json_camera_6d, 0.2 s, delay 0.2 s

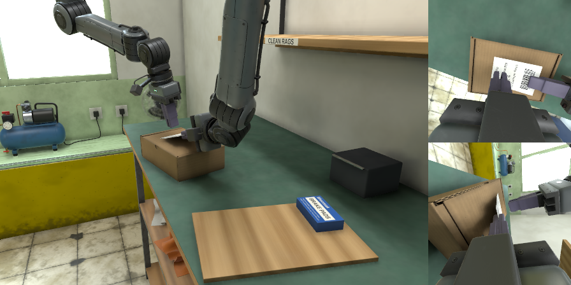R -75 -23 924, -55 4 83, -19 -98 -8, 0. L -125 -61 982, 18 88 43, 58 26 -77, 5. Base. Camera 378, -1 -95 -32
{"right": {"position": [-0.075, -0.023, 0.924], "rotation": [-0.813, 0.203, -0.546, -0.194, -0.978, -0.076], "gripper": 0.000}, "left": {"position": [-0.125, -0.061, 0.982], "rotation": [0.795, -0.392, 0.463, 0.578, 0.256, -0.775], "gripper": 0.005}, "base": [0.000, 0.000, 0.000]}

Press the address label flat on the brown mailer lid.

{"right": {"position": [-0.071, -0.008, 0.925], "rotation": [-0.813, 0.203, -0.546, -0.194, -0.978, -0.074], "gripper": 0.000}, "left": {"position": [-0.110, -0.028, 0.970], "rotation": [0.792, -0.393, 0.467, 0.582, 0.256, -0.772], "gripper": 0.007}, "base": [0.000, 0.000, 0.000]}
